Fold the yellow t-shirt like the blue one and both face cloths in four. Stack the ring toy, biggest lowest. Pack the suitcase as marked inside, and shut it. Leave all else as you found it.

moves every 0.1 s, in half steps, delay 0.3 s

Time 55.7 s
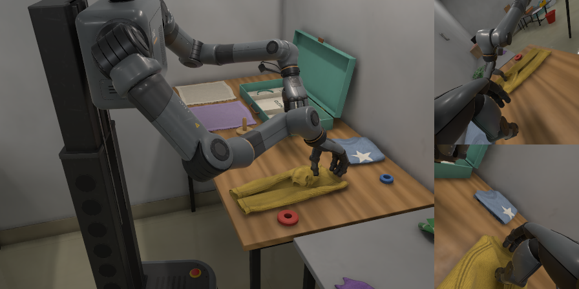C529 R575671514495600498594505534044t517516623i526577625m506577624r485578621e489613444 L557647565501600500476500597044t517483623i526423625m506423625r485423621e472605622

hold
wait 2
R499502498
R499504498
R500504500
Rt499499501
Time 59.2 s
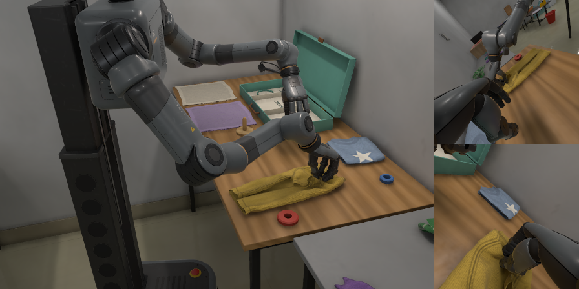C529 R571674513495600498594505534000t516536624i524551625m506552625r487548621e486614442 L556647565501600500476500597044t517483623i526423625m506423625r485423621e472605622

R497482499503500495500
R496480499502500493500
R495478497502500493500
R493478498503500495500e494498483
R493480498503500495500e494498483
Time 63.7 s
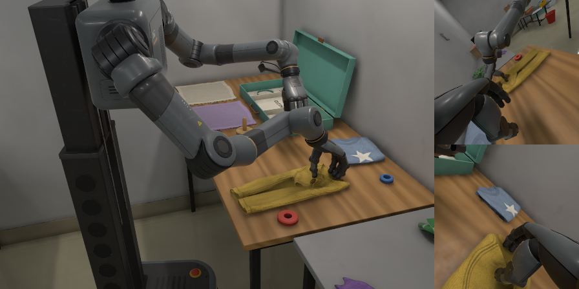C529 R574673514490599496594511533045t517516623i526577625m506578625r485577621e491612446 L557647565501600500476500597044t517483623i526423625m506423625r485423621e472605622

R505500503501500502500
R503500501501500502500
hold
hold
R500504500
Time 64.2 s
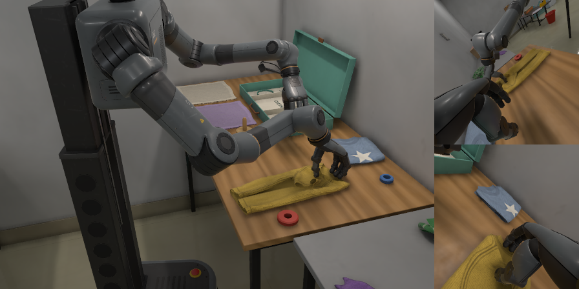C529 R576673515488599495593513533045t517516623i526577625m506578625r485577621e493611448 L557647565501600500476500597044t517483623i526423625m506423625r485423621e472605622

R499508498
R497508499
R498508501
R500506500
hold
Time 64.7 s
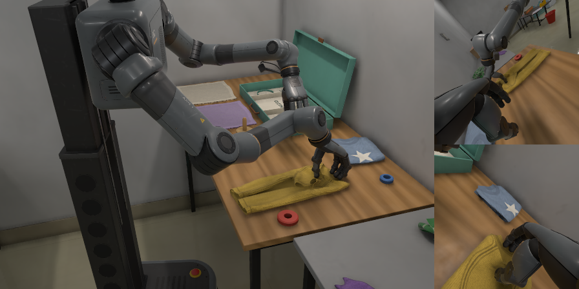C529 R576674515487599496593514533045t517516623i526577625m506578625r485577621e493611448 L557647565501600500476500597044t517483623i526423625m506423625r485423621e472605622

hold
R497504499499500503500t500504500i500498500m500497500r500498500
R495504497497500505500t500506500i500495500m500495500r500495500
R493504498498500507500m500495500
R493504498498500507500t500504500i500496500m500495500r500496500
R495504497498500507500t500504500i500496500m500495500r500496500
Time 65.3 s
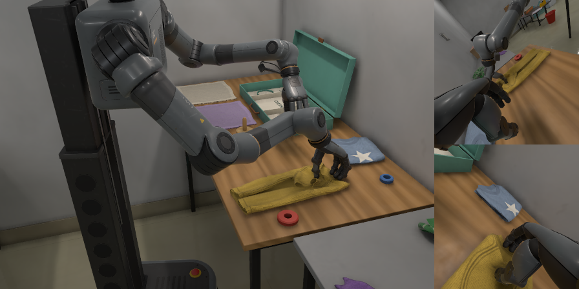C529 R576674515487599496593514533044t517516623i526577625m506577625r485577621e493611448 L556647565501600500476500597044t517483623i526423625m506423625r485423621e472605622

R495504497496500506500i500496500m500495500r500496500
R495504497496500506500t500504500i500496500m500495500r500496500
R495504497498500507500t500504500i500496500m500495500r500496500
R495504497498500507500t500504500i500497500m500495500r500496500
R495504497497500505500t500504500i500497500m500495500r500496500
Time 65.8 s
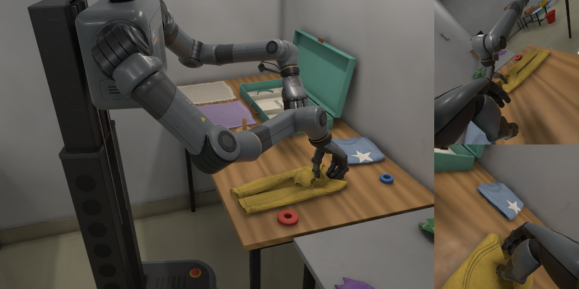C529 R574674515483598494593519533029t517523623i526569624m506568625r485570621e494611449 L556647565501600500476500597044t517483623i526423625m506423625r485423621e472605622

R494506500497500505500t500504500i500497501m500495500r500496500
R494506500498500507500t500504500i500497501m500495500r500496500
R493506498498500507500t500505500i500497501m500495500r500496500
R494506496498500507500t500505500i500496500m500495500r500496500
R495506497498500507500t500505500i500495500m500495500r500496500
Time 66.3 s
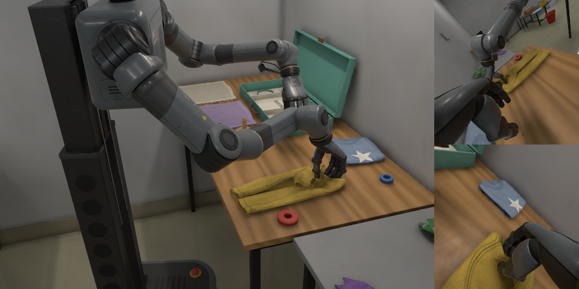C529 R573674514478597492592523532017t517528624i525563624m506561625r486564621e495610450 L556647565501600500476500597044t517483623i526423625m506423625r485423621e472605622

R495506497497500505500t500505500i500495500m500495500r500496500
R495506497t500506500m500494500r500496500
R497506497499500503500t500507499i500495500m500494499r500496500
R497506499t501503499i500495500r500495500
R497506499i499494500r500495500
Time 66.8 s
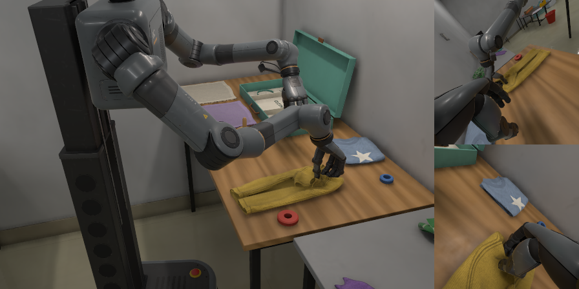C529 R572675514474596491590528532005t516533624i524556625m506554625r486557621e496609451 L557647565501600500476500597044t517483623i526423625m506423625r485423621e472605622

Rt501507498i500497499m500498499r501494500
Rt502522493i499492496m500494497
Rt504536486i499485492m500490495
Rt507545478i498480489m500487493
hold
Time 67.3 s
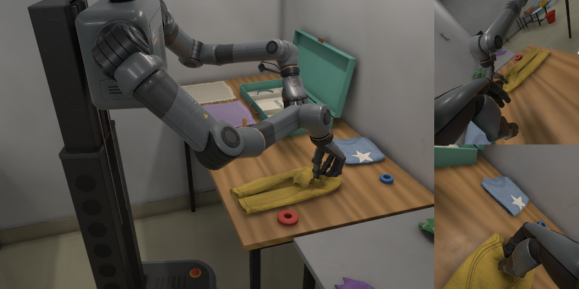C529 R572675514473596491590529532003t516531625i524551625m506550625r487550621e496609451 L557647565501600500476500597044t517483623i526423625m506423625r485423621e472605622

hold
R499496498501500497500
R497486497502500493500
R494480496502500489500m500485492e488502472
R490474497504500488500
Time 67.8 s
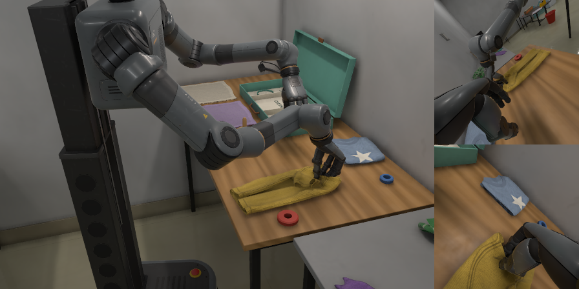C529 R572675514473596490590529532001t516534624i524551625m506551626r487548621e496609451 L556647565501600500476500597044t517483623i526423625m506423625r485423621e472605622

R488470496506500487500
R488468496506500487500t507542478
R483466493506500485500
R480464492505500484500
R473462490505500484500
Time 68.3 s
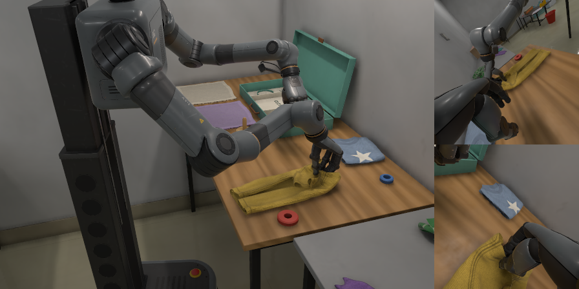C529 R570669513482598494593519533001t516534624i524551625m506552626r487548621e492611444 L557647565501600500476500597044t517483623i526423625m506423625r485423621e472605622

R471462489505500484500
R468466488506500485500
R464468487506500485500
R459470486505500484500
R459472484505500484500
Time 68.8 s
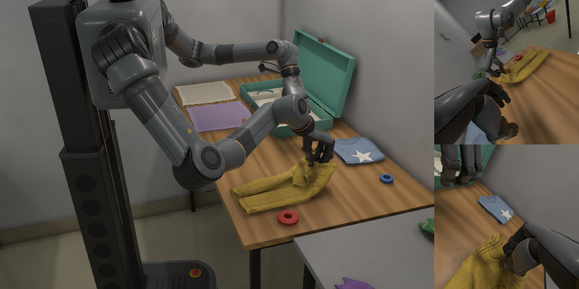C529 R565659511497600499594503533001t516535624i524552625m506552626r487548621e484613435 L557647565501600500476500597044t517483623i526423625m506423625r485423621e472605622

R459478484506500485500
R461484486506498487500e457500468
R465490489504500488500e461498473
R467494490504500488500
R473498490503500490500
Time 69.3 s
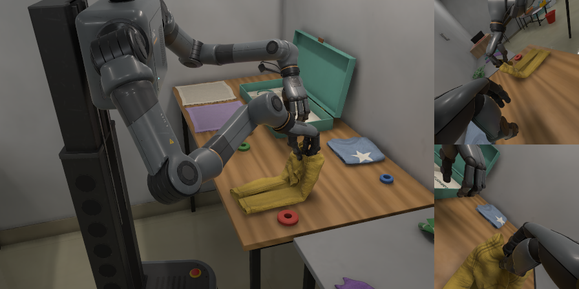C529 R555651507512599504594487533001t516535624i524552625m506552626r487548621e471615426 L557647565501600500476500597044t517483623i526423625m506423625r485423621e472605622

R478500491504500492500
R485498494503500495500
R495500497
hold
hold
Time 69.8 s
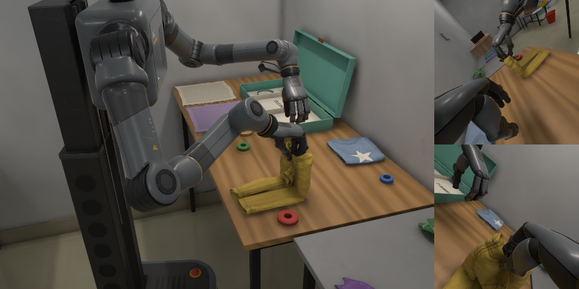C529 R547649505522597508592476532000t516535624i524552625m506552627r487548621e461615420 L557647565501600500476500597044t517483623i526423625m506423625r485423621e472605622

hold
R486500496501500496500
R473502490502500493500
R466504488503500490500
R466504486504500488500
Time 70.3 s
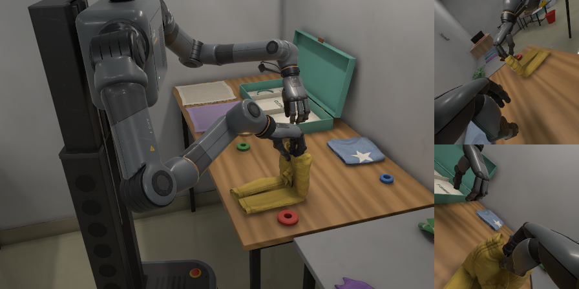C529 R546649505523597508591476532000t516535624i524552625m506552627r487548621e460615420 L557647565501600500476500597044t517483623i526423625m506423625r485423621e472605622

R464506487504500488500
R464508487506500485500
R464512487506500485500
R464514487506500485500i498477488
R466516486505500484500e429496507
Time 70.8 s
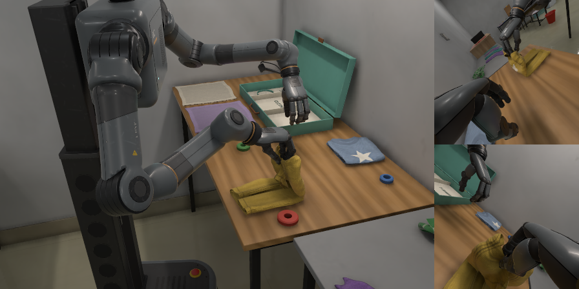C529 R538650502532594511589466531000t516535624i524552625m506552627r487548621e447615417 L557647565501600500476500597044t517483623i526423625m506423625r485423621e472605622

R468520488507500483500e425496515
R469522489507500483500e421500529
R471522489507500483500e417502541
R471526491505500484500e424500543
R471532491503498484500e461490511
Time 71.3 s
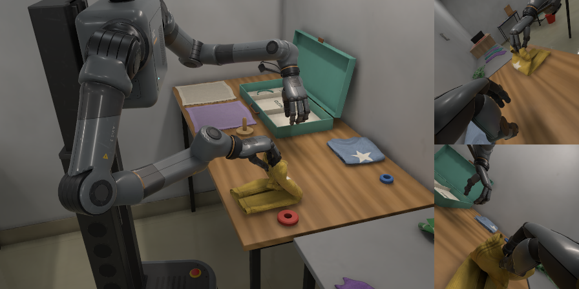C529 R529654498546588516583452529000t516535624i524552625m506552627r487548621e427614418 L557647565501600500476500597044t517483623i526423625m506423625r485423621e472605622

R476532491504498486500e514480466
R480530492506500485500
R485526492508500487500
R483524493506498487500
R484522495505498490500
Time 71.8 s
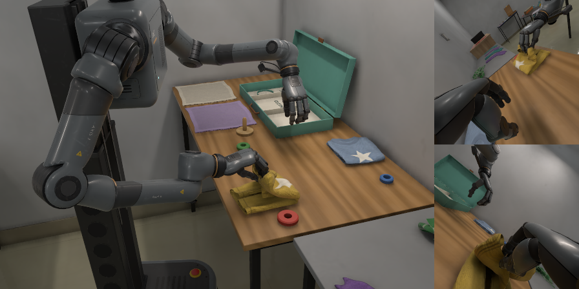C529 R522661496558579519575439527000t516535624i524552625m506552627r487548621e415612422 L556647565501600500476500597044t517483623i526423625m506423625r485423621e472605622

R489520498504500492500
R495512497
R497504499499500498500
hold
hold
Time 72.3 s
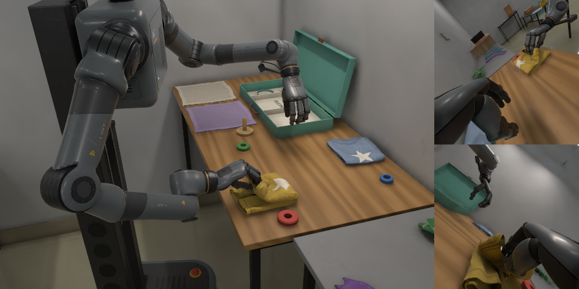C529 R518667495566571523567430524000t516535624i524552625m506553627r487548621e423609415 L556647565501600500476500597044t517483623i526423625m506423625r485423621e472605622

R498498501t507541480i498478489
R497496499t504528488i499489494m500494494r499507501
R496496499t502501497i501510499m500510498r498517501
R496496499t501481500i502520500m500523498r497529501
R496496499t501476500i502524499m500522499r498520500
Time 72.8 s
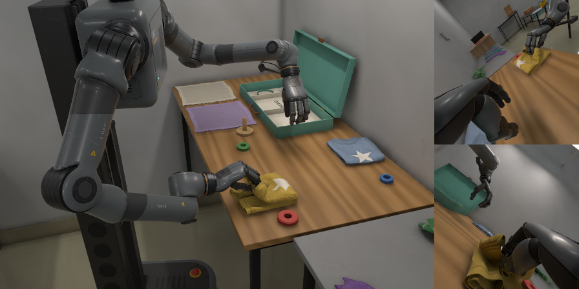C529 R518667494567571523567429524000t516536624i524552625m506553627r487548621e423609415 L557647565501600500476500597044t517483623i526423625m506423625r485423621e472605622

R495496497t500479501i502519500m500516500r499510499
R496496499t500491500i501508500r500505499
R496496499t500498500m500502500
R496494499i500499500
R496494499t500501500
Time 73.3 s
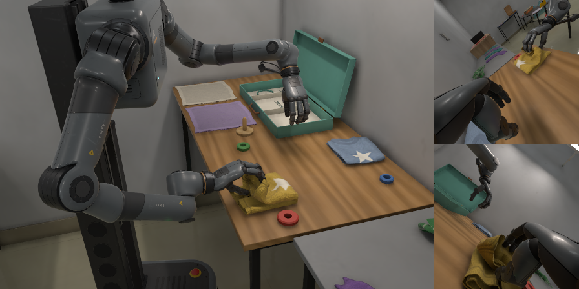C529 R516666494567571523567429524047t517515624i526579625m506578625r485575622e422608414 L557647565501600500476500597044t517483623i526423625m506423625r485423621e472605622

R496496499
R496498499
R496496499
R494496500
R495496497
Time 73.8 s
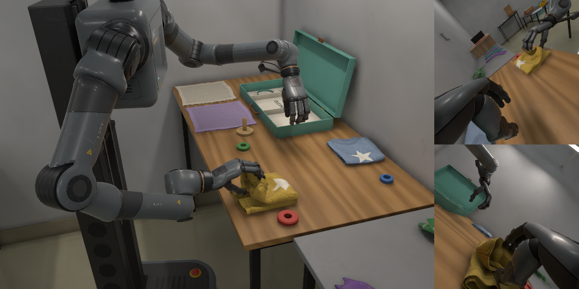C529 R515665494567571523567429524047t517515624i526578625m506579625r485578621e421607414 L557647565501600500476500597044t517483623i526423625m506423625r485423621e472605622

R496496499
hold
hold
hold
hold
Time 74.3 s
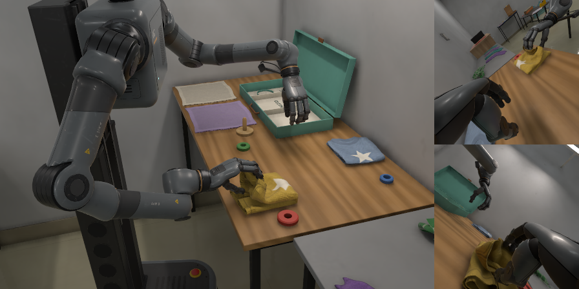C529 R514664494567571523567429524047t517515624i526578625m506579625r485578621e421606413 L557647565501600500476500597044t517483623i526423625m506423625r485423621e472605622

hold
R500492500498500507500t500495500i501506500m500505500r499506500
R500484500496500514500t500489500i501511500m500511500r499511500
R500478500494500519500i501510500r499510500
R499478503491500522500e436506541
R501480504491500522500e423514566
R503478501492502520500e444512559
R506478500492502520500
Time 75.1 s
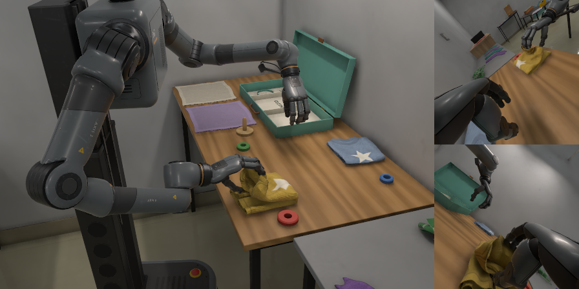C529 R514661494560577521573436526065t517506624i527588625m506588625r484588621e416606414 L557647565501600500476500597044t517483623i526423625m506423625r485423621e472605622

R509488501491500524500
R510494503490500527500
R511496502489500529500
R512496504488500527500
R511496507489500525500
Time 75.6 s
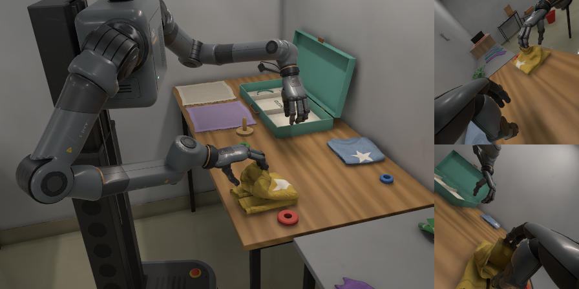C529 R515657494542589515584455529069t517504624i527589625m506590625r484589621e410608421 L556647565501600500476500597044t517483623i526423625m506423625r485423621e472605622

R512496504493500522500
R511496502494500519500
R509498501494500515500
R505498503
hold
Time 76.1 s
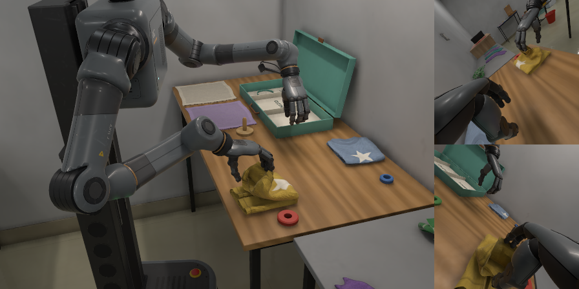C529 R517656495520598507592479533069t517504624i527589625m506590625r484589621e429610413 L556647565501600500476500597044t517483623i526423625m506423625r485423621e472605622

hold
hold
hold
hold
hold
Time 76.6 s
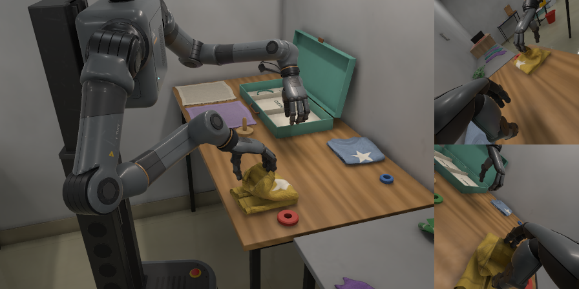C529 R518656495513599504593486533069t517504624i527589625m506590625r484589621e434611414 L556647565501600500476500597044t517483623i526423625m506423625r485423621e472605622

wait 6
R493496498
R488492496501500497500
R486490496
R486486496501500496500
R490484497
R496484499501500497500
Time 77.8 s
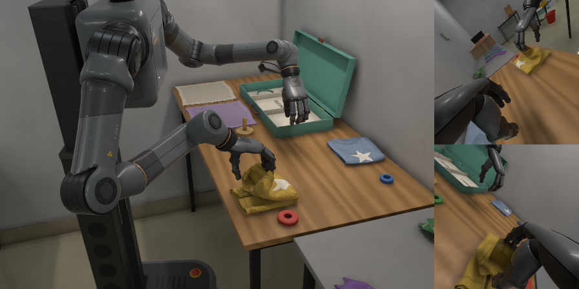C529 R517655495514599505593485533069t517504624i527589625m506590625r484589621e432610413 L557647565501600500476500597044t517483623i526423625m506423625r485423621e472605622

R500482500
R502482499
R503482501
R503484501
R503492501
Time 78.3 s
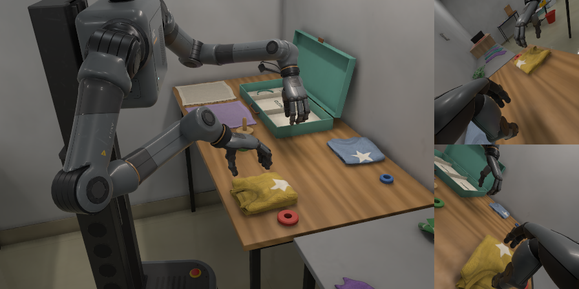C529 R515651494517598506593483533069t517504624i527589625m506590625r484589621e430609412 L557647565501600500476500597044t517483623i526423625m506423625r485423621e472605622

hold
R500500500
hold
hold
B500500504
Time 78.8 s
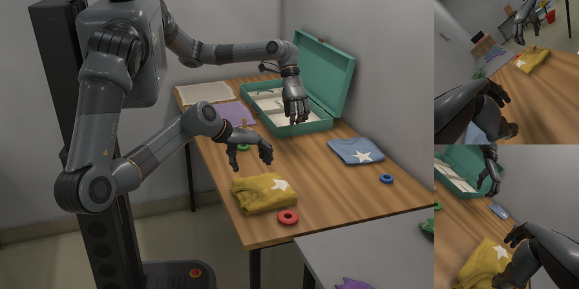C529 R515648495517598506593483533069t517504624i527589625m506590625r484589621e431609412 L557647565501600500476500597044t517483623i526423625m506423625r485423621e472605622

B500500511
B500500521
L499500503 B500500530
L499500503500498500500 B500500537
L499500503 B500500543
R501500502 B500500550
B500500557
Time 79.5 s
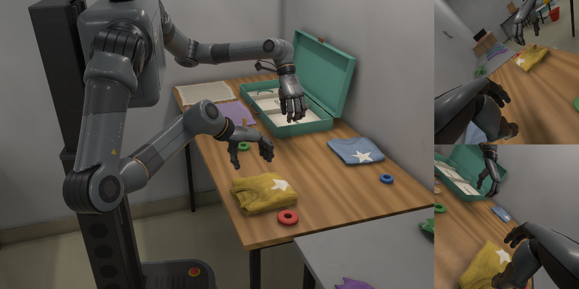C529 R517648499516598507591483538069t517504624i527589625m506590625r484589621e436609412 L554647572501600500471500596044t517483623i526423625m506423625r485423621e466605624

B500500562
L499500503 B500500567
B500500572
B500500575
R498500501 B500500579
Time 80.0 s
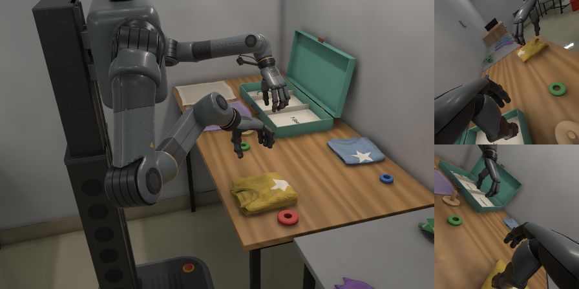C529 R519648517515598509582483555069t517504624i527589625m506590625r484589621e457609416 L541647596500600500452500588044t517483623i526423625m506423625r485423621e444605630

B500500582
B500500585
B500500585
B500500585
B500500584
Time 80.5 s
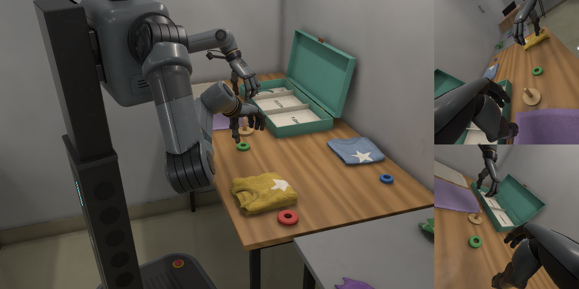C529 R515648544511598513563483575069t517504624i527589625m506590625r484589621e484609429 L514647625500600500429500571044t517483623i526423625m506423625r485423621e412605631

B500500582
B500500580
B500500577
B500500573
B500500567
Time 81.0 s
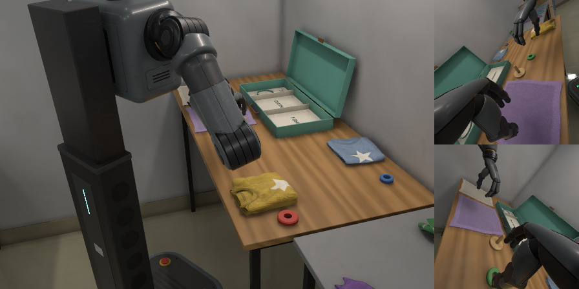C529 R502648570507598516537483591069t517504624i527589625m506590625r484589621e509609452 L477647647500600501411500545044t517483623i526423625m506423625r485423621e378605621

B500500561
B500500555
B500500549
B500500542
L502500499 B500500535
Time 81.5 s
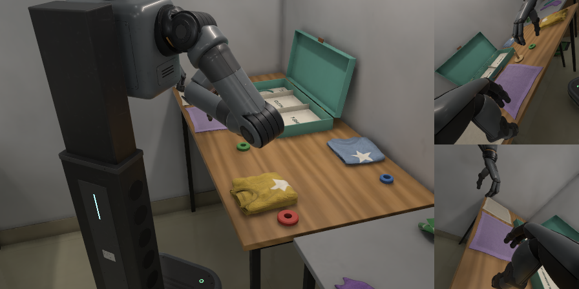C529 R486648588502598517511483598069t517504624i527589625m506590625r484589621e523609476 L440647656500600501402500520044t517483623i526423625m506423625r485423621e352605605

R502500499 B500500528
B500500520
L503498501 B500500511
R502498499 B502500504
L502500499 B510500500
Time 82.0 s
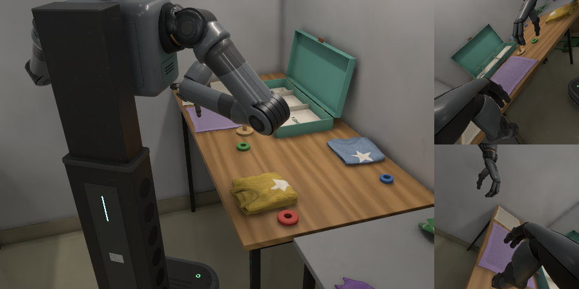C529 R475648597500598517496483598069t517504624i527589625m506590625r484589621e528609491 L420647657500600501400500505044t517483623i526423625m506423625r485423621e340605593

B524500499
B539500499
B551500500
B558500500
B559500500
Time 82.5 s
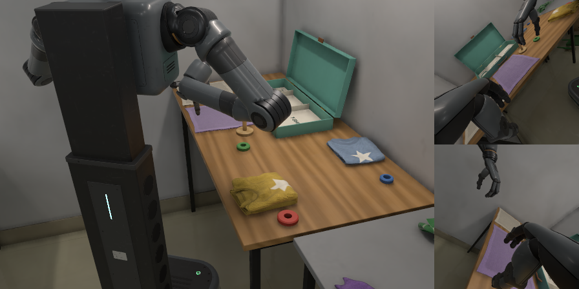C529 R474647601499598518494482598069t517504624i527589625m506590625r484589621e530609498 L418646660500600501400500503044t517483623i526423625m506423625r485423621e340605596

R499500498 B554500501
B547500501
B535500501
B521500500
hold
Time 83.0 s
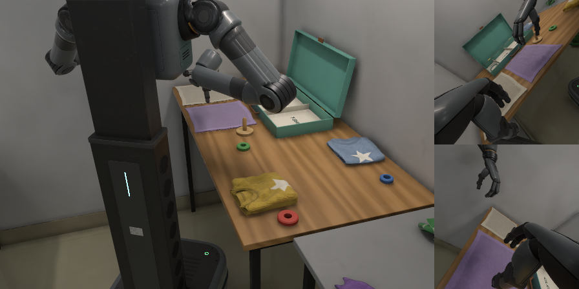C529 R483648631499599517494483598069t517504624i527589625m506590625r484589621e539609526 L427647690500600500400500503044t517483623i526423625m506423625r485423621e348605624

hold
hold
hold
hold
R505502515t500503500i500498500m500498500r500499500 L506504504500492500500t500501500i500499500m500499500r500499500
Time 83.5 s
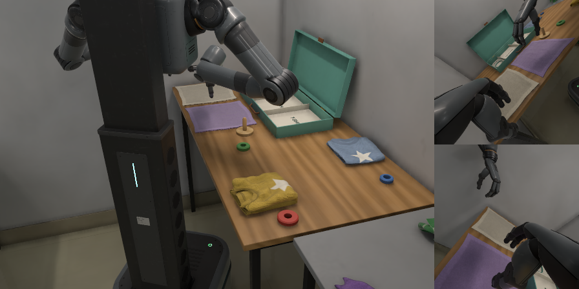C529 R486648640499599517494483598069t517504624i527589625m506590625r484589621e541609536 L429647700500600500400500503044t517483623i526423625m506423625r485423621e351605634

R509500520498498501500t500506500i500495500m500495500r500496500 L508502499500486500500t500504500i500496500m500496500r500496500
R512498523 L509500497500482500500
R514500529497498499500t500505500i500495500m500495500r500496500 L513500500500480500500
R513500533497498499500t500501500i500499500m500499500r500495500 L515504501500478500500
R514500535496498499500t500510499i500494500m500497499 L515506501500476500500
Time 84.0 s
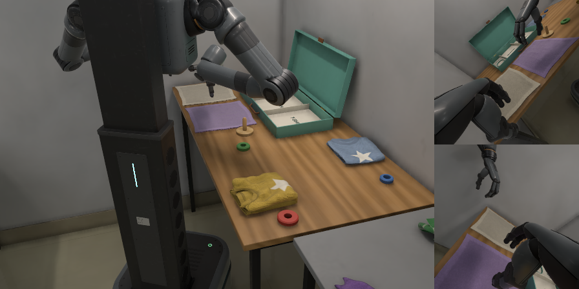C529 R486648642499599517494483598064t517507624i527587625m506588625r484588621e542609538 L430647699500600501400500498046t517484624i526422625m506421625r485422621e351605633

R515502537496498499500t500501500i500498500m500497500r500498500 L513504500500474500500
R514502540498496501500t500508500i500495500m500496500r500499500 L515502499500472500500
R514500542498496501500t500497500i500501500m500499500 L516504499500470500500
R515502544496498499500i500501500 L517504501500470500500
R515504545496498499500t500496500 L517506501500470500500
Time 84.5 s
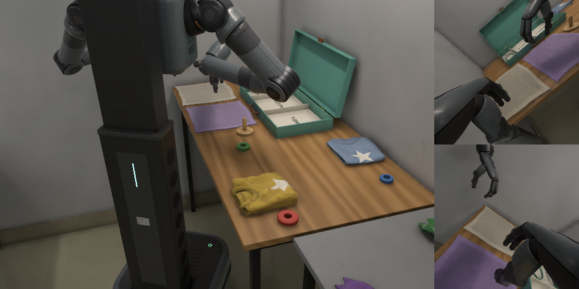C529 R490648651499599513492487599050t517515623i527581625m506582624r484582621e545610547 L434648699500600500403500476051t517487623i527419625m506419625r484419621e351608630

R514504548497496499500 L517506501500468500500
R514504548497496499500 L517506501500468500500
R512504549496496499500 L517506501500466500500
R510504549 L518506502500466500500
R510504549496498501500e504492549 L518508502500466500500
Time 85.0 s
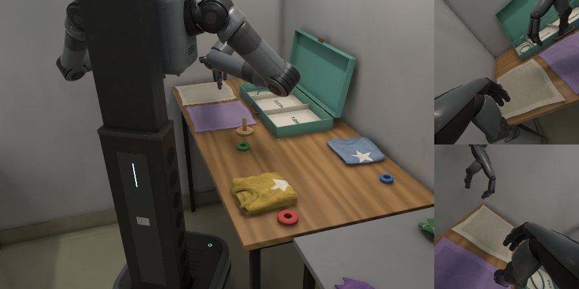C529 R494649663499599510488490599052t517513623i527581625m506581624r484582621e547610558 L438649699500600500414500450051t517487623i527419625m506419625r484419621e355613626

R508504550496496499500 L518508502500466500500
R509504552497496499500 L520508502500464500500
R508506554498496501500 L520508502500464500500
R507508557498498501500 L520506502501466502500
R507508557497498499500 L520506502501466502500
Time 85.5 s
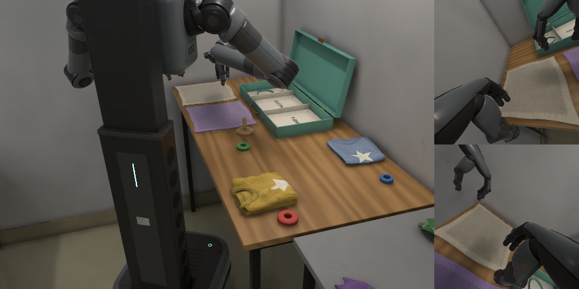C529 R497651676499600506485494599052t517512623i527581625m506581624r484582621e548609572 L443651700500600500434500425051t517487623i527419625m506419625r484419621e363619622

R507508557497496499500 L520508502500466500500
R506508555497496499500 L518508502500466500500
R502508550 L516508503500468500500
R501510546498498501500 L513510502501470502500
R502510544497498499500 L513510502501470502500
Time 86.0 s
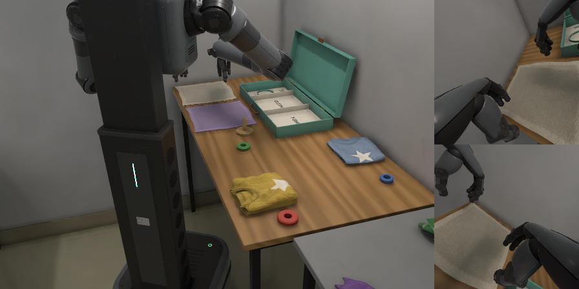C529 R499653691499600503482497598052t517512623i527581625m506581624r484582621e545608586 L448653700500600499463500407051t517487623i527419625m506419625r484419621e374624619

R499510540497498499500 L511510502500470500500
R499512534 L511512501500472500500
R496514527500498500500 L509512501500476500500e515498508
R495516523500498500500 L506514500500476500500e506494517
R496520518500498500500 L503518501500478500500e506496513
